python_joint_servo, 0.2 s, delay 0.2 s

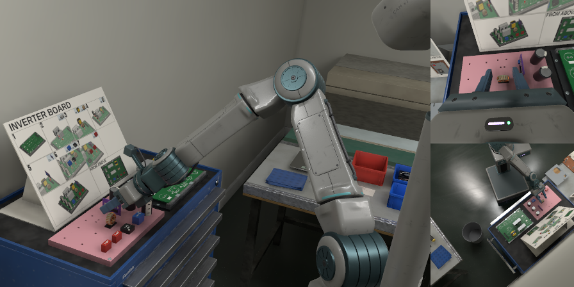R joints 30 41 49 114 50 -18 103, 669 112 64, 68 25 -69, 34 -94 0, 45. Torso joints 601. Camera -254 813 723, 60 -71 -38, -73 -67 9
arm.servo_j([0.529, 0.720, 0.849, 1.990, 0.870, -0.311, 1.798])
arm.gripper.move(0.045)
torso.move(0.601)

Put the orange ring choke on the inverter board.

arm.servo_j([0.539, 0.740, 0.860, 1.994, 0.848, -0.325, 1.806])
